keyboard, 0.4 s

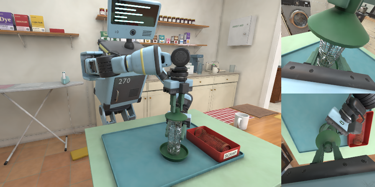R 149 216 579, 0 100 1, 90 0 44, 27. L 147 339 576, -37 41 -84, -92 0 40, 54. Base. Camera 439, 0 25 97, 100 0 0

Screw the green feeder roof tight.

R> e49 j1 x27 L> x10
